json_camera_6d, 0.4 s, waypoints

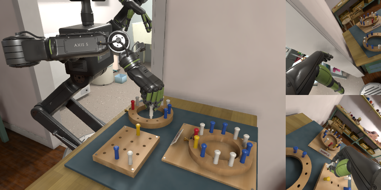R 27 38 647, 1 91 42, 86 21 -47, 0, tips 15 37 124, 16 59 125, 6 44 64, -10 41 57, -22 41 52. L -29 -331 1007, 0 90 43, -96 -12 24, 96, tips 15 12 123, 21 -106 124, 4 -106 125, -13 -107 122, -28 -104 102. Camera 441, 0 -90 -43
{"right": {"position": [0.027, 0.038, 0.647], "rotation": [0.510, -0.366, 0.778, 0.860, 0.210, -0.465], "gripper": 0.000, "thumb": [0.015, 0.037, 0.124], "index": [0.016, 0.059, 0.125], "middle": [0.006, 0.044, 0.064], "ring": [-0.010, 0.041, 0.057], "little": [-0.022, 0.041, 0.052]}, "left": {"position": [-0.029, -0.331, 1.007], "rotation": [-0.263, 0.414, -0.871, -0.965, -0.117, 0.235], "gripper": 0.096, "thumb": [0.015, 0.012, 0.123], "index": [0.021, -0.106, 0.124], "middle": [0.004, -0.106, 0.125], "ring": [-0.013, -0.107, 0.122], "little": [-0.028, -0.104, 0.102]}}

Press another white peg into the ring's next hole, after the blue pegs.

{"right": {"position": [0.053, 0.030, 0.713], "rotation": [0.510, -0.362, 0.780, 0.860, 0.203, -0.468], "gripper": 0.000, "thumb": [0.016, 0.044, 0.122], "index": [0.017, 0.051, 0.123], "middle": [0.006, 0.045, 0.062], "ring": [-0.011, 0.043, 0.056], "little": [-0.021, 0.041, 0.051]}, "left": {"position": [-0.029, -0.331, 1.007], "rotation": [-0.263, 0.413, -0.872, -0.965, -0.116, 0.236], "gripper": 0.096, "thumb": [0.015, 0.012, 0.123], "index": [0.021, -0.106, 0.124], "middle": [0.004, -0.106, 0.125], "ring": [-0.013, -0.107, 0.122], "little": [-0.028, -0.104, 0.102]}}
